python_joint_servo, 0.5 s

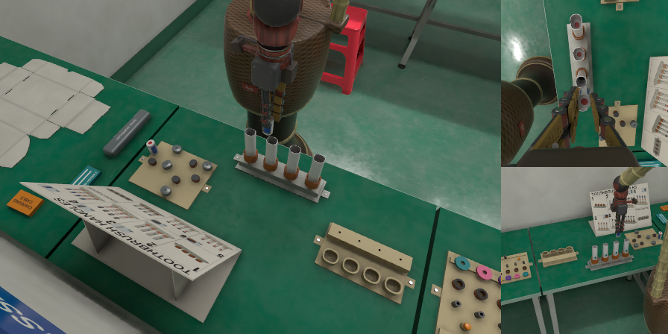R joints -26 -1 36 104 -1 41 -65, 449 205 249, 1 -1 -100, 100 3 1, 19. Torso joints 298. Base. Camera 895 424 787, -47 -29 -84, -50 86 -2
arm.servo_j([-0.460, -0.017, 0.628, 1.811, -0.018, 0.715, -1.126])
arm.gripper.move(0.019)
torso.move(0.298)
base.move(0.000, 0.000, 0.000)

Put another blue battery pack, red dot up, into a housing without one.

arm.servo_j([-0.479, 0.008, 0.653, 1.811, 0.007, 0.668, -1.132])
arm.gripper.move(0.009)
